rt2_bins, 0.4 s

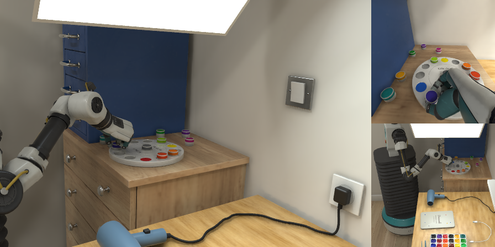R 461 -251 37, 30 50 -81, 86 -52 0, 16, tips 14 25 124, 15 68 126, 7 45 65, -10 42 57, -21 41 52. Base. Camera -275 -1099 377, 77 60 -23, 63 -78 5

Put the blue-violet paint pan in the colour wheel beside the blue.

0 128 128 127 128 128 128 252 129 127 128 128 129 128 128 128 128 128 128 128 128 128 129 128 128 128
